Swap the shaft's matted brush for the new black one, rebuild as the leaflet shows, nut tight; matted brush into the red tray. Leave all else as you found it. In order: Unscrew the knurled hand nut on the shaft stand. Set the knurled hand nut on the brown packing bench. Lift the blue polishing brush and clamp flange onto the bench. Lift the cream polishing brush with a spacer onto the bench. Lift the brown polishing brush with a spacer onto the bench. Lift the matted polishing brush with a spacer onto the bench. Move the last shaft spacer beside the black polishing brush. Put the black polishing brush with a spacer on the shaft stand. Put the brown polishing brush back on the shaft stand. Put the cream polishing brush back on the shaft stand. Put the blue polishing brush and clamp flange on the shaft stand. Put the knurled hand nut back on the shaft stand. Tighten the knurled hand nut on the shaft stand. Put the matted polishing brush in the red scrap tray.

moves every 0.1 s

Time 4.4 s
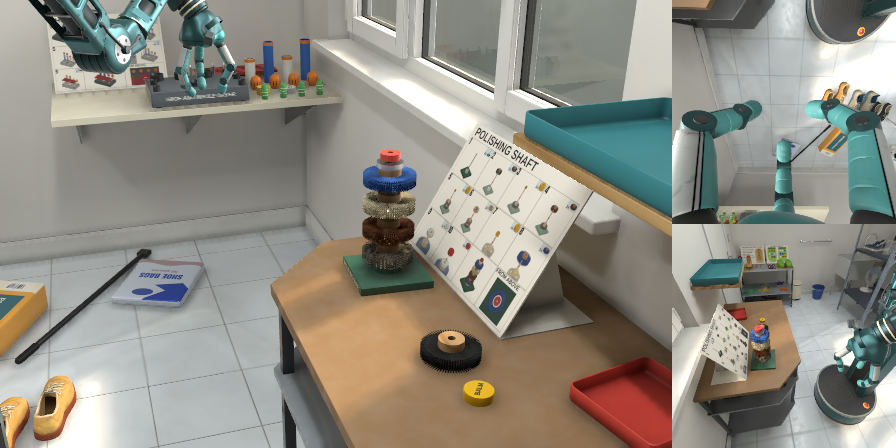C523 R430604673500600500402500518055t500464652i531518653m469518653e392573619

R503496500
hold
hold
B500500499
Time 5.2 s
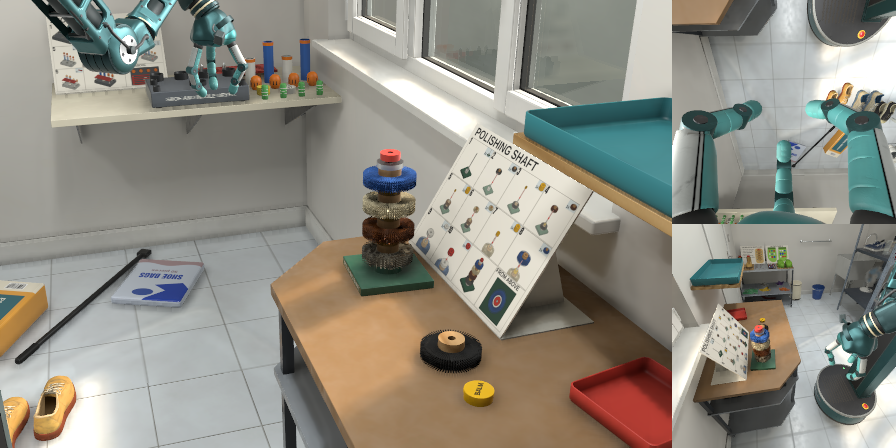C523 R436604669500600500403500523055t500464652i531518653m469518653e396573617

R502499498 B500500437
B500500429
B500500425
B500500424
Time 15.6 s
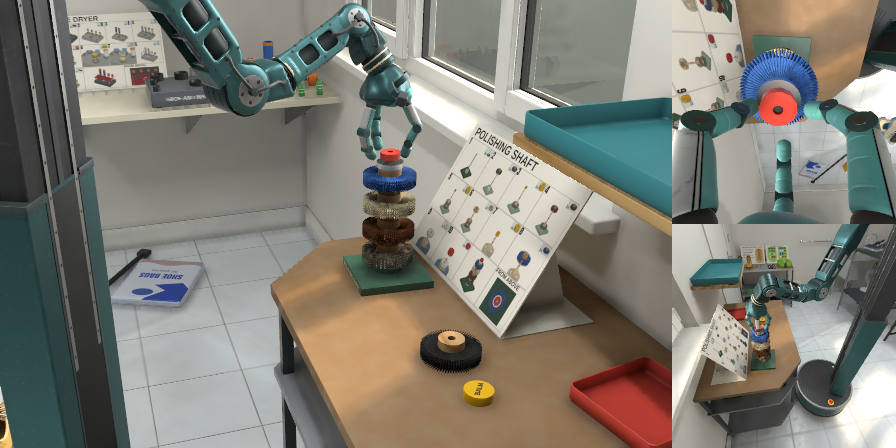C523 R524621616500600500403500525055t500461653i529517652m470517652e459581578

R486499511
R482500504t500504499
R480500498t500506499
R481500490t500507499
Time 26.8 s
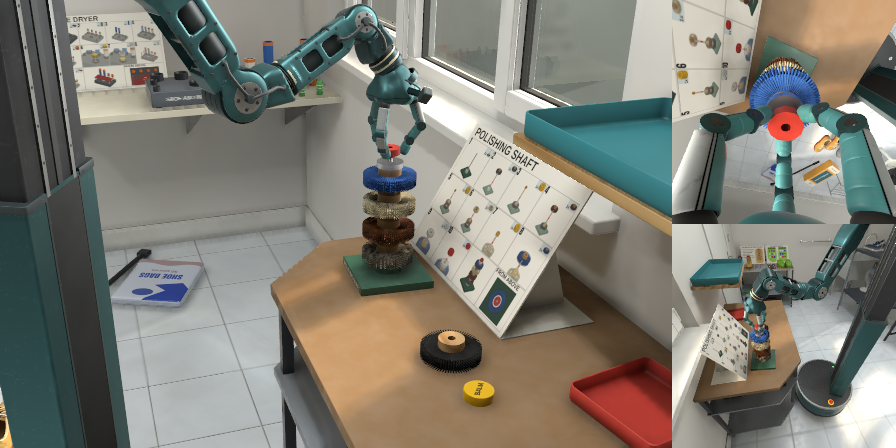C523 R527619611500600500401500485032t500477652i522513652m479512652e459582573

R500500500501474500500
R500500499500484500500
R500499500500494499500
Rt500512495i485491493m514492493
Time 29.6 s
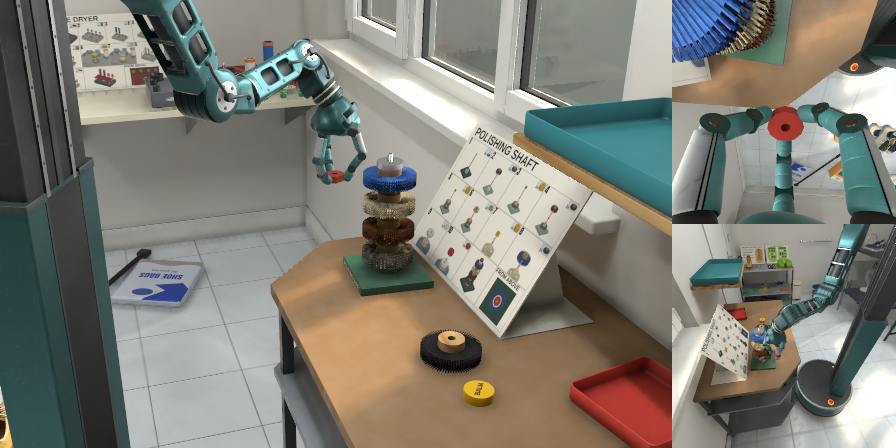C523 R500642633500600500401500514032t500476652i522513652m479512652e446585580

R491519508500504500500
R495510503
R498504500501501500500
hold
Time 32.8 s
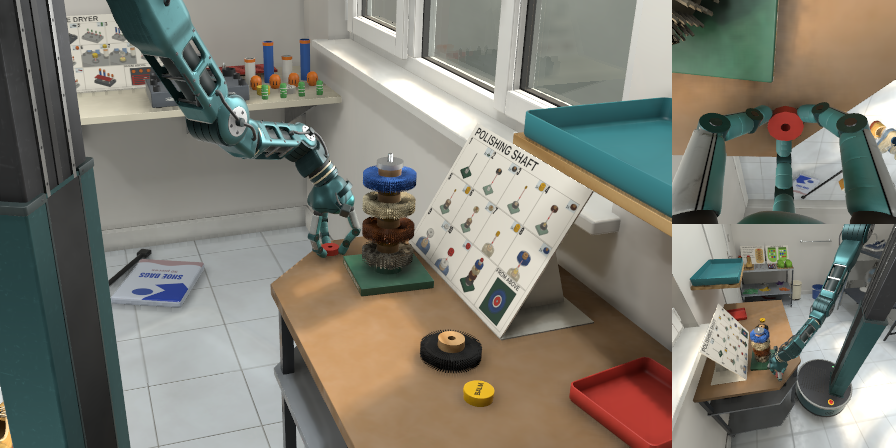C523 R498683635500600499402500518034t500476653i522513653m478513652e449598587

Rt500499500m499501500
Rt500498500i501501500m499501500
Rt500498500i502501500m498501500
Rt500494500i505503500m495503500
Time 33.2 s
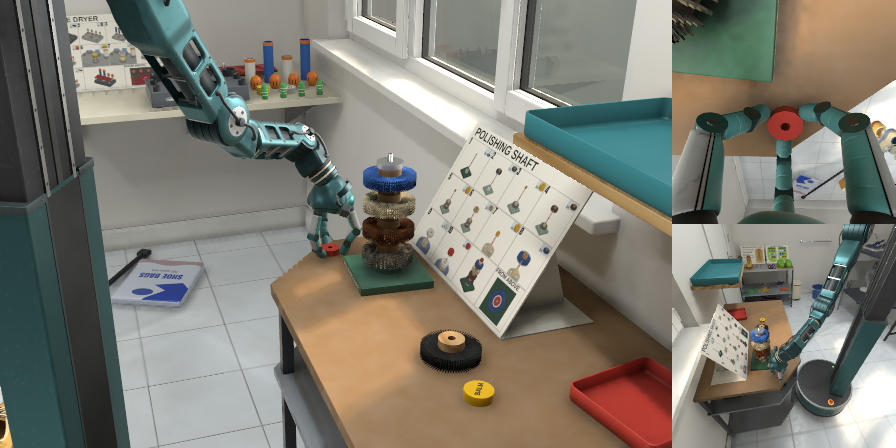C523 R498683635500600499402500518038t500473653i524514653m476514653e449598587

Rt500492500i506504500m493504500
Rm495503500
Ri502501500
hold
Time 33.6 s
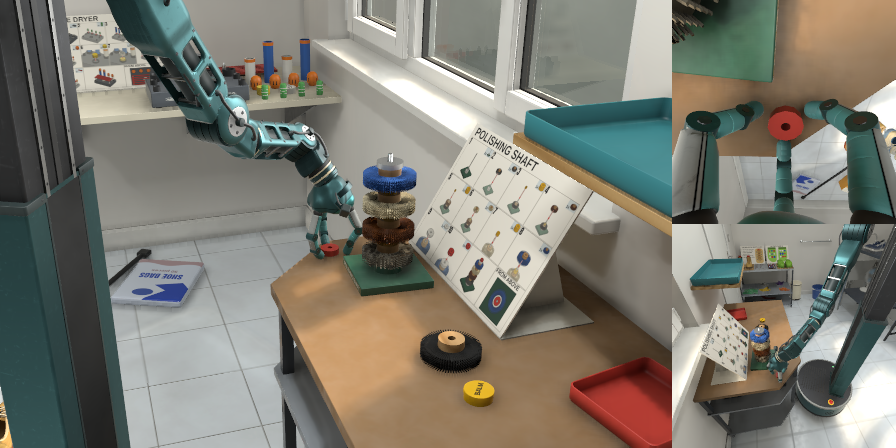C523 R498683635500600499402500518052t500466653i530517653m470517653e449598587

hold
hold
hold
R500495500t500495500i504503500m496502500
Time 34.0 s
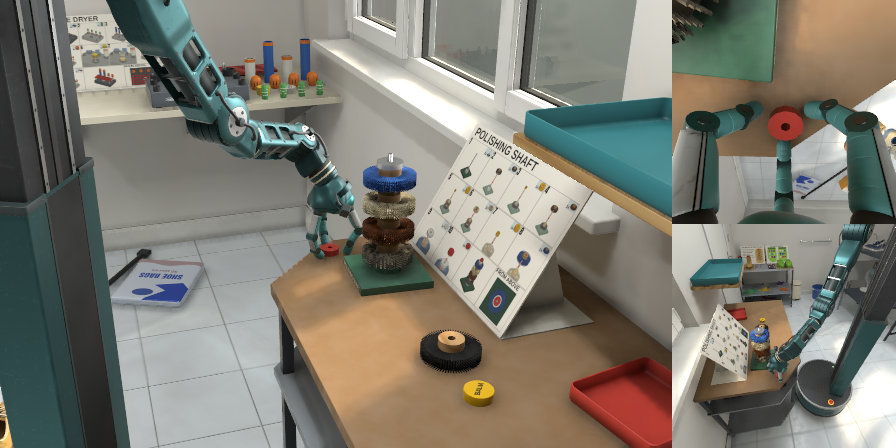C523 R498683635500600499402500518052t500465653i530517653m470517653e449598587

R500488500t500490500i509505500m491505500
R497478500t500485500i514508500m487508500
R492468499t500483500i516509500m484509500
R487460498t500482500i517510500m483510500
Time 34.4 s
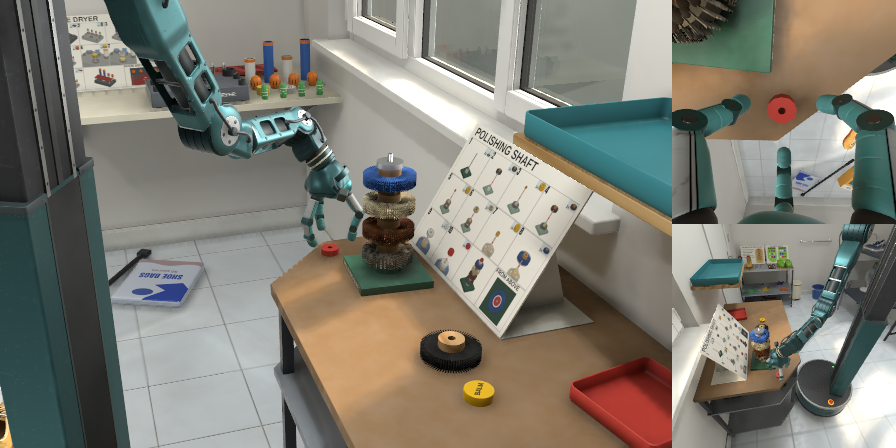C523 R496672635500600500402500518086t500448653i544526653m456525653e446601583

R485456499t500482500i516509500m483510500
R488453500500499501500t500483499i515509499m485509499
R493451500500498501500t500489499
R497450500
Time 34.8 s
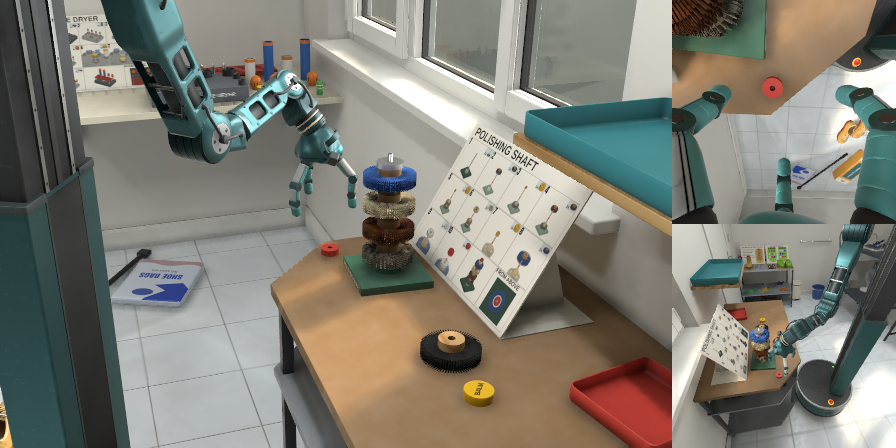C523 R492653634500600500401500516124t500429652i561535653m439535652e442603580

R499449500499498500500m498501500
R500449501499498500500
R501450500499498501500
R505451498500498501500
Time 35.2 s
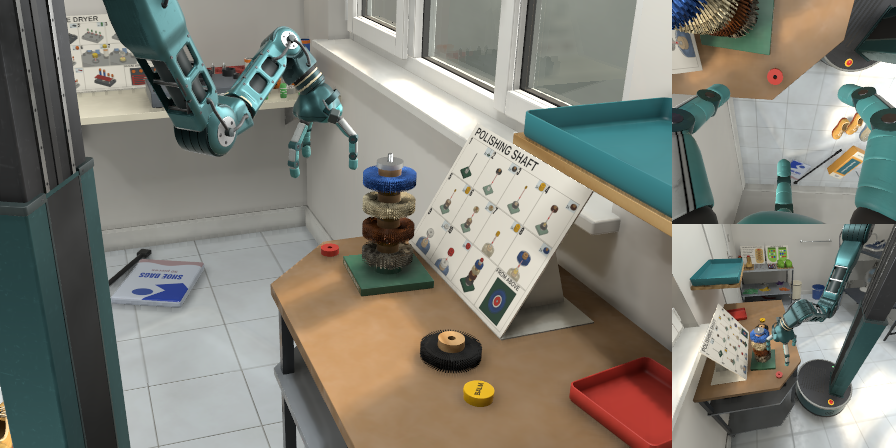C523 R492632634500600500401500514126t500429652i562536652m438536652e444601584

R511454493
R521461486500499500500
R530470480499499500500
R536483475
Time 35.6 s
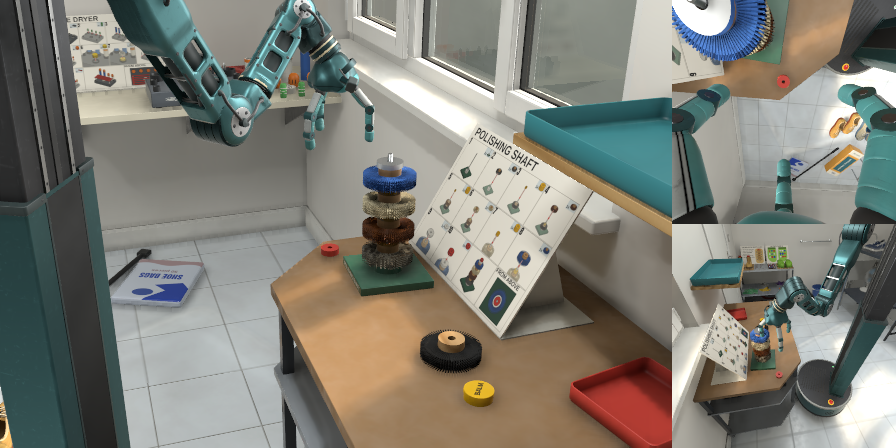C523 R501617628500600499401500512126t500429652i562536652m438536652e451597587

R540492473
R541498472
R541499472
R537500474
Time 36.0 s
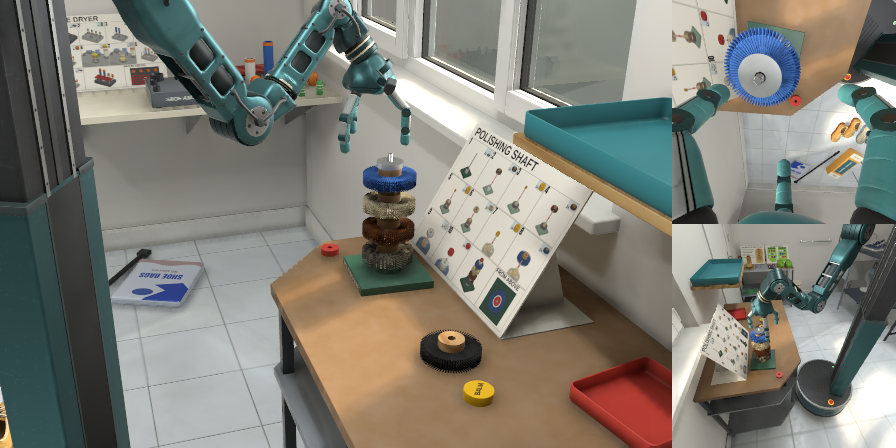C523 R518616616499600499401500512126t500429652i562536652m438536652e460595583

R532500478
R523500485
R514500491
R506500495
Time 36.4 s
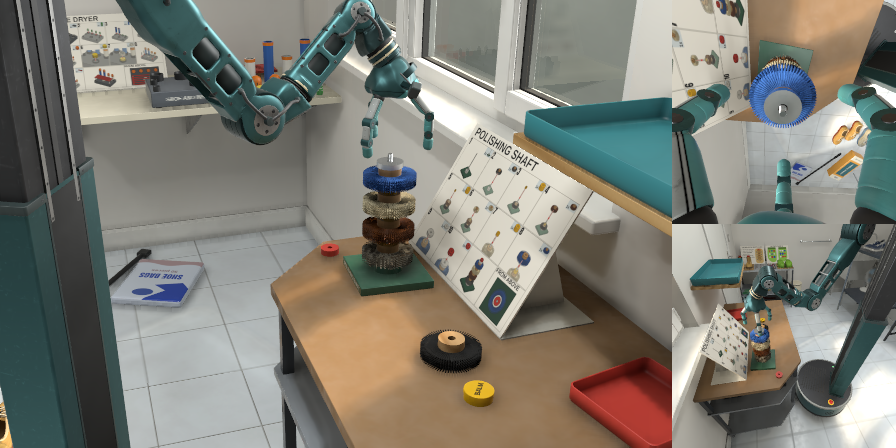C523 R527616611499600499401500512126t500429652i562536652m438536652e465594580

hold
hold
hold
hold
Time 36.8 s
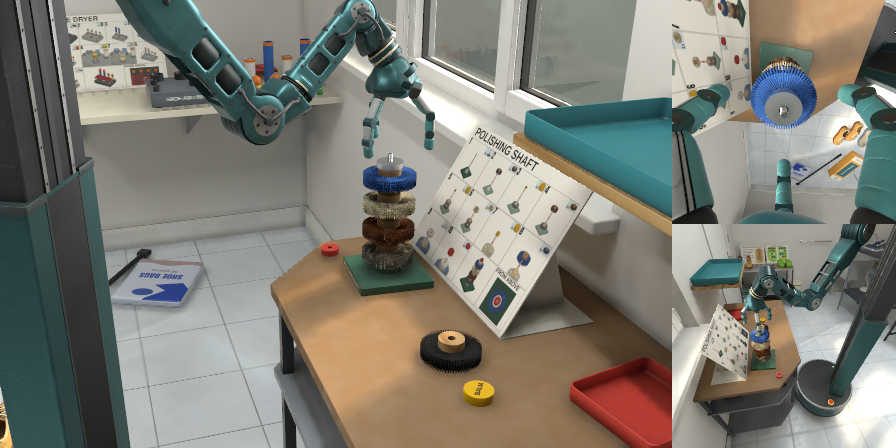C523 R527616610500600499401500512126t500429652i562536652m438536652e465594579

R500505501
R500512501501499500500
R500521500
R500527500
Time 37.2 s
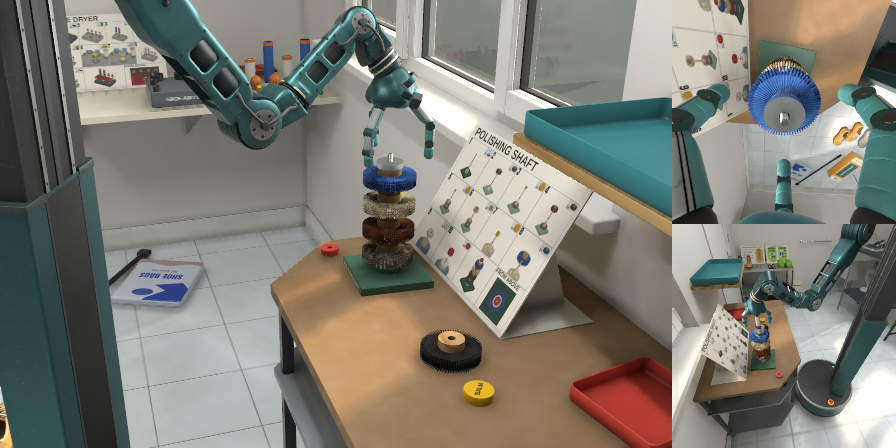C523 R527622611500600500401500511126t500429652i562536652m438536652e464595578

R500528500
R499525501
R500518501
R500512500
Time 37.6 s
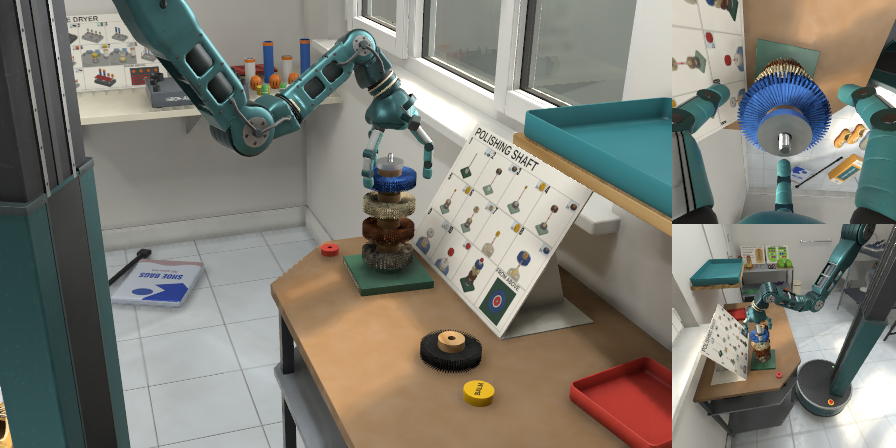C523 R527631611500600500401500511126t500429652i562536652m438536652e461598576

R500506499
hold
R500500500
Rt500505500i497498500m503499500
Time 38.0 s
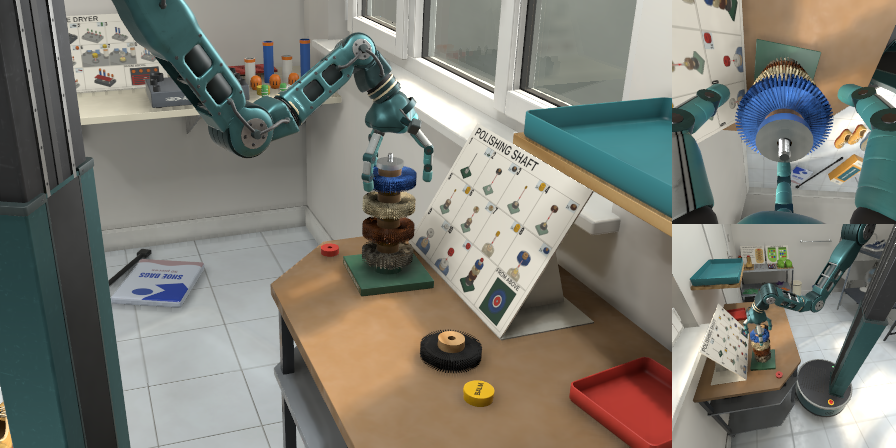C523 R527632611500600500401500511126t500429652i562536652m438536652e460598576

Rt500510500i492495500m507496500
Rt500513500i489494500m511494500
Ri489494500m511494500
Ri489494500m511494500
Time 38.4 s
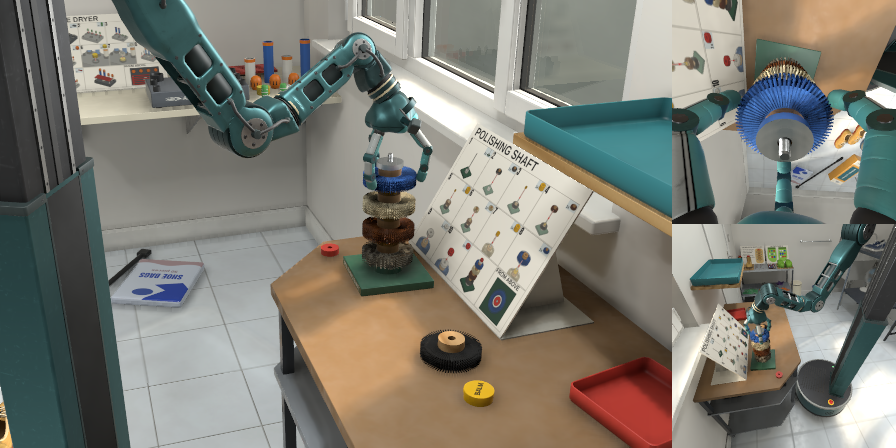C523 R527632611500600500401500511101t500441652i551529652m449529652e460598576

Rt500503500i495497500m504497500
Rt500493500i499499500m501500500
Rt500499501i492495500m508495500
Rt500507501i483490499m516491499
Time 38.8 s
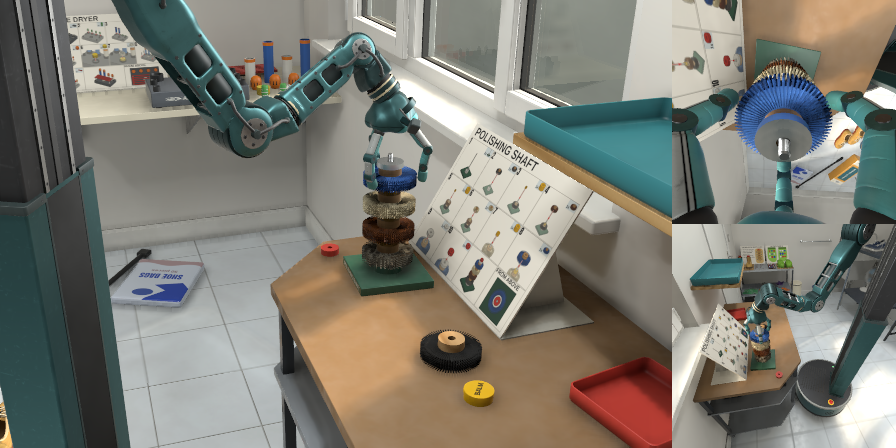C523 R527632611500600500401500511099t500439653i549528652m452528652e460598576

Rt500515500i477487497m522487497
hold
hold
hold
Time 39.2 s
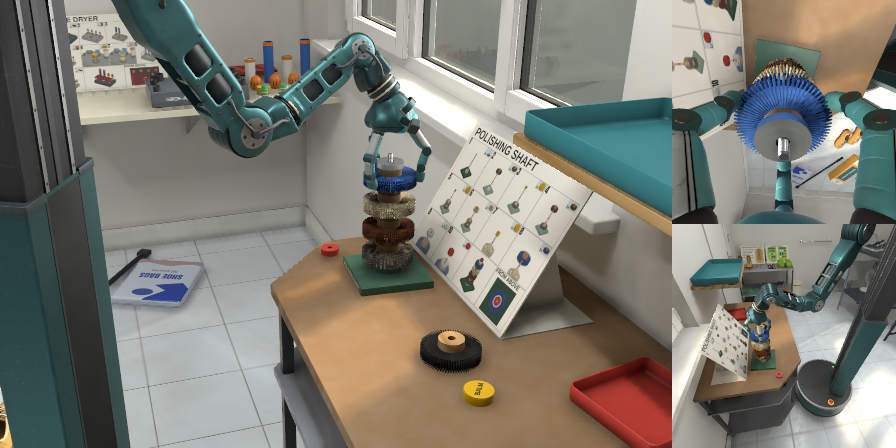C523 R527632611500600500401500511095t500442653i548528652m453527652e460598576

R500495500m521488497
R500489500
R500479500
R500470500
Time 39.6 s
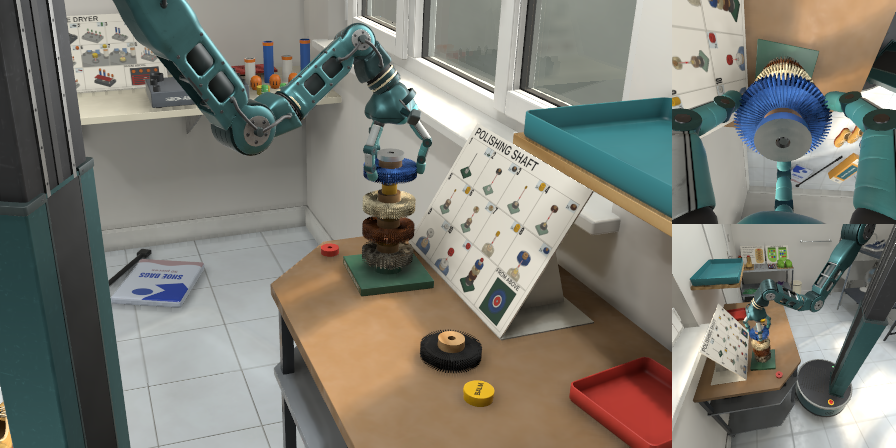C523 R527626611500600500401500511095t500442653i548528652m453527653e461597576

R500464500
R499463500
R490466499500502500500
R478472498500504500500
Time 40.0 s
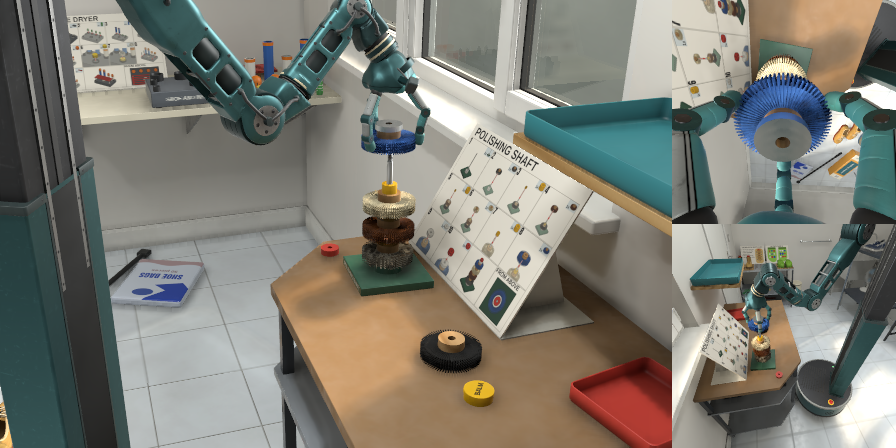C523 R524612611501600500401500513095t500442653i548528652m453527653e465594580

R462485496500507501500
R452498495500509501500
R450515495499510501500
R456529495499510501500
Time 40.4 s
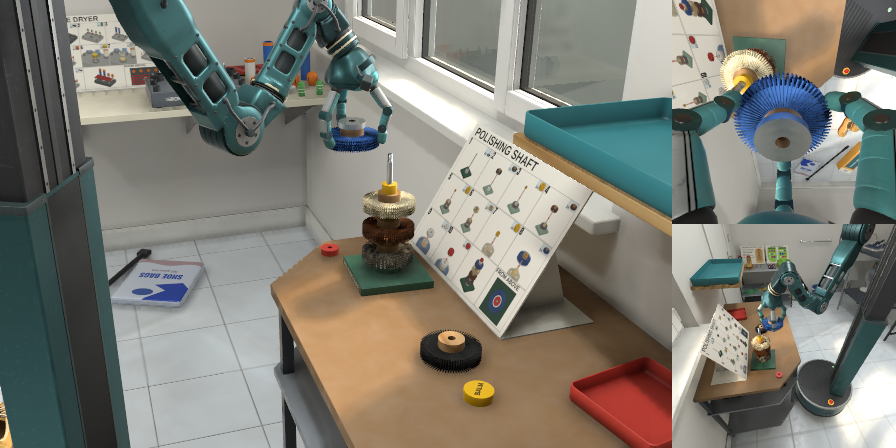C523 R506613609500600500403500525095t500442653i548528652m453527653e456599579

R468542496499509501500
R479550497500507500500
R485553498500506501500
R486553498500506501500
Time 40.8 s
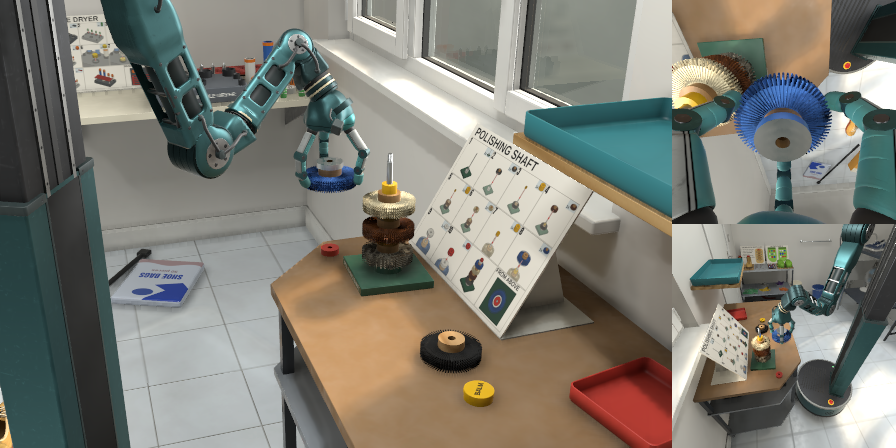C523 R497634608499600500406499535095t500442653i548528652m453527653e444606570

R486553498500506500500
R485553498500505500500i478488497m521489497
R485553498500505500500
R486552498500505500500i478488497m521489497
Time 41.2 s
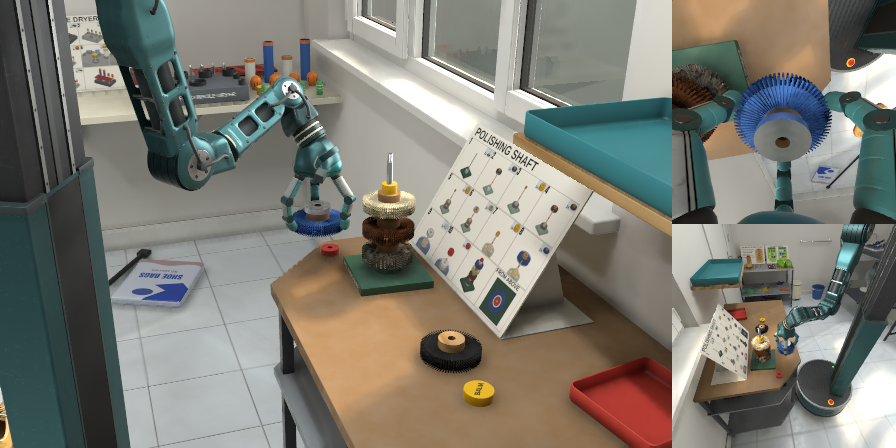C523 R491656607499600500409500542095t500442653i548528652m453527653e436609564

R489551498500504499500i478488497m521489497
R492549499501503499500i478489497m521489497
R496541499501502500500i478489497m521489497
R498532499i478489497m521490497
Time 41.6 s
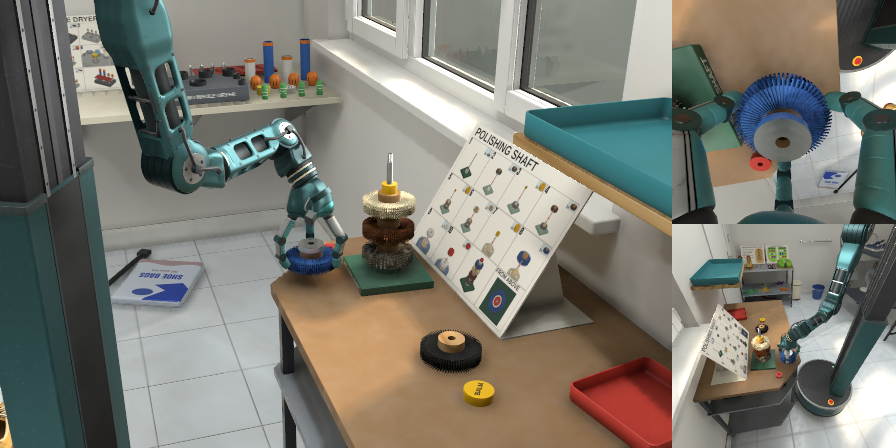C523 R488675607500600500411500546095t500442653i548528652m453527653e434609561

R500522500i478489497m521490497
R500515500i477489497m521490497
R501510500i477489497m521490497
R500508500t500508500i483491498m516492498
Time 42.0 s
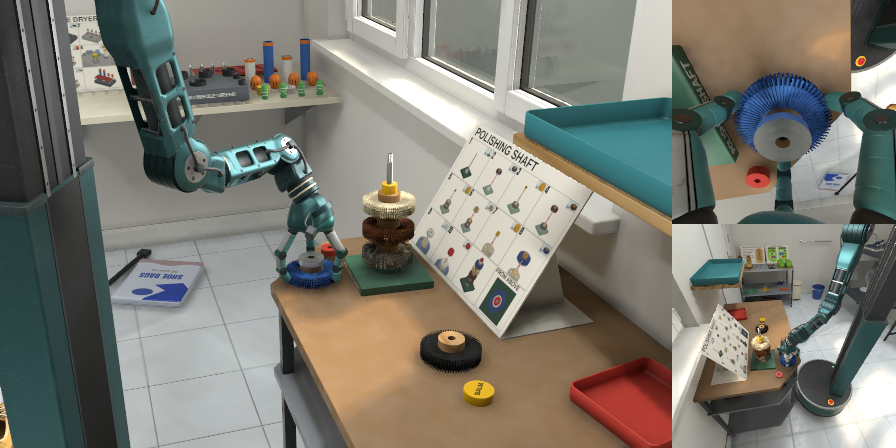C523 R488681607499600500411499546095t500442653i548528652m453527653e435609562

Rt500503500i494497500m506497500
R500501500t500499500i501500500m499500500
Rt500499500i501501500m499501500
Rt500498500i501501500m499501500
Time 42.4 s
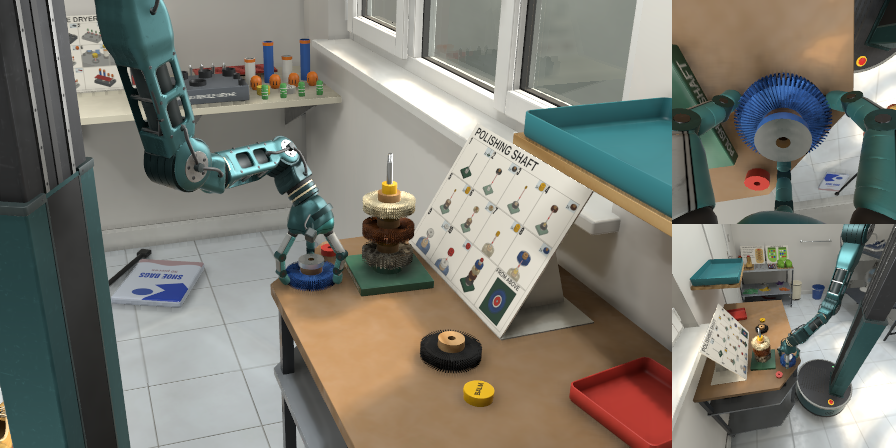C523 R488683607500600500411500546099t500441653i550529652m451528653e435609563

Rt500497500i502501500m498501500
Rt500494500i505503500m494504500
Rt500490500i510506500m489506500
Rm490506500
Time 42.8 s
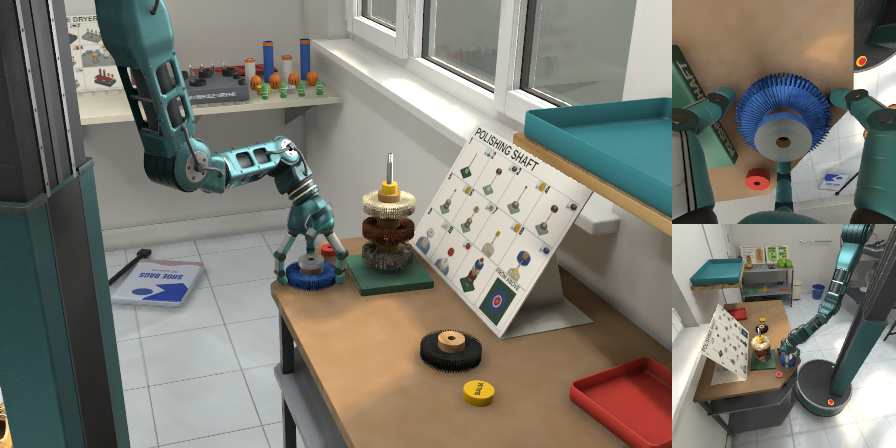C523 R488683607500600500411500546116t500433653i557533653m444533653e435609563

hold
hold
hold
hold
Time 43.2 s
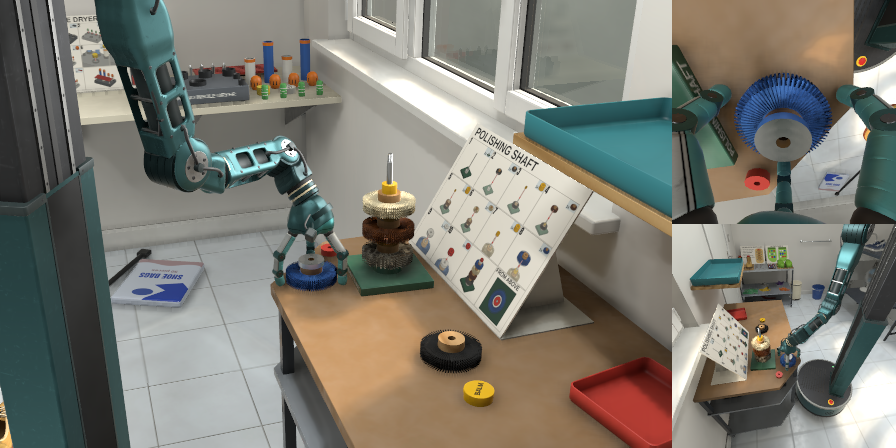C523 R488683607500600500411500546123t500430653i560535652m440535653e435609563

hold
hold
hold
R500495500t500495500i505503500m495503500
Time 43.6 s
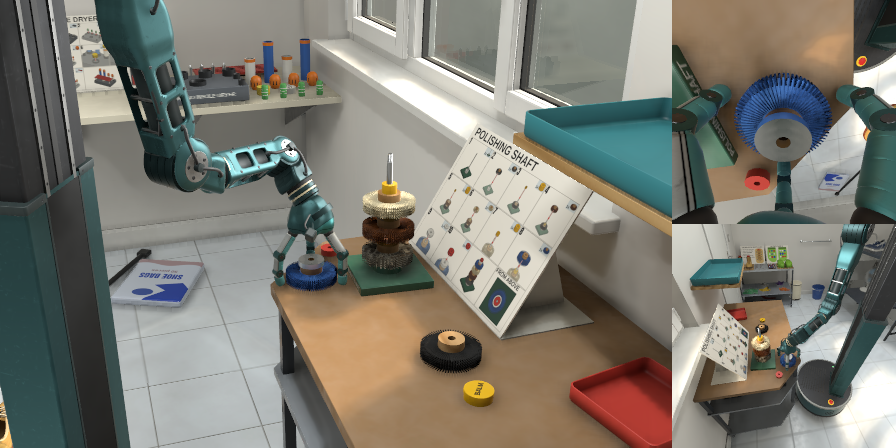C523 R488683607500600500411500546123t500430653i560535652m440535653e435609563

R500488500t500494500i506503500m494503500
R500476499
R501466498500499499500
R504459493501496499500
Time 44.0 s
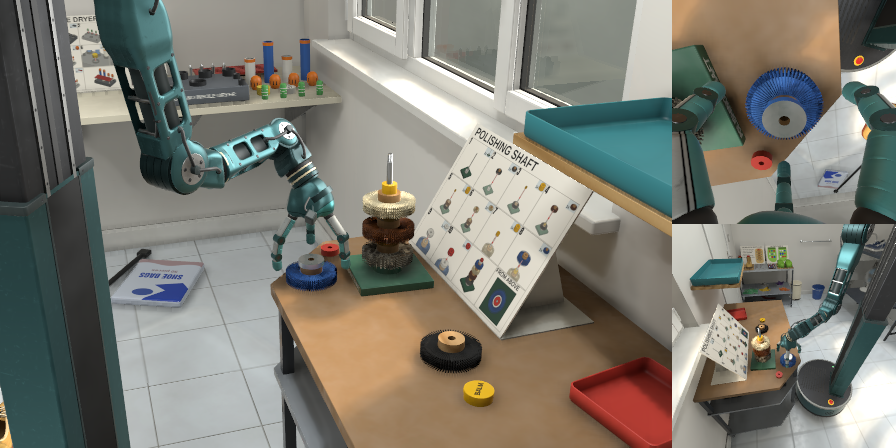C523 R489671606501600501411500545136t500424653i566538653m434538653e434610561

R507455488502494498500
R511454484502492498500
R515455482502491497500
R521458484503490497500
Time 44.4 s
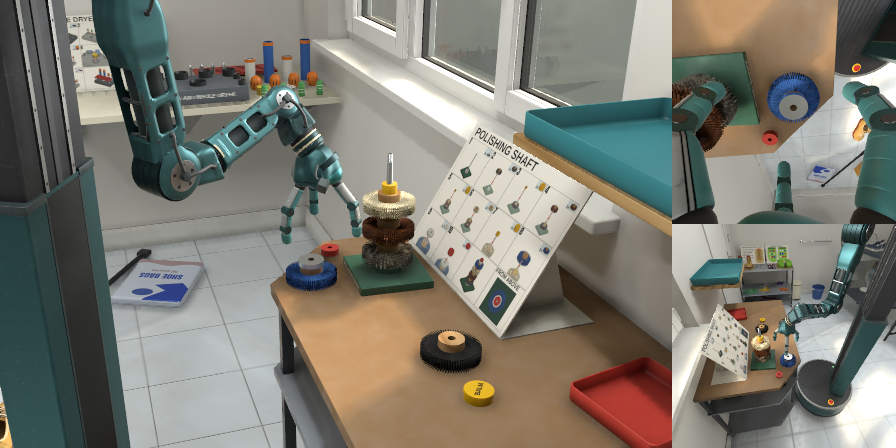C523 R494652600504600505406502534136t500424653i566538653m434538653e432610556

R527461488503489496500
R534465493503489496500
R539470497503489496500
R539476500502491497500
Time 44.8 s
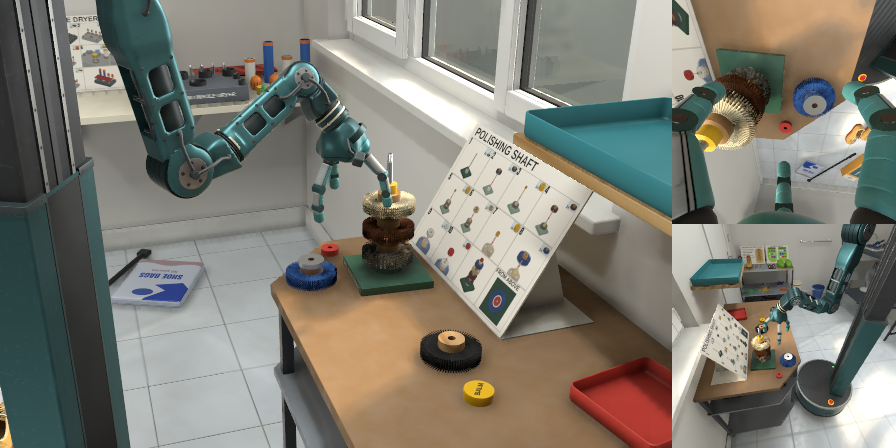C523 R508639597508599510402506519136t500424653i566538653m434538653e437610558

R535481501502492497500
R525487501502495498500
R515492500501497498500
R507496500
